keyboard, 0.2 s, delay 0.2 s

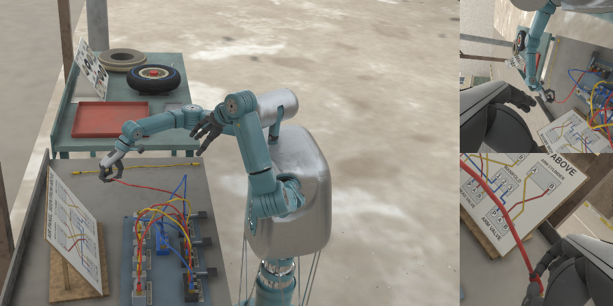R -396 1180 1804, 4 99 -9, -86 -2 -51, 2, tips 18 35 106, 19 58 108, 7 45 63. L -46 761 1394, -57 81 -13, 14 -6 -99, 96, tips 15 12 123, 21 -106 124, 4 -106 125. Base. Camera 2153, 3 49 87, 100 -7 0

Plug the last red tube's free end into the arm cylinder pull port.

R> d20 r11 s15 k6 e3 l3 x2
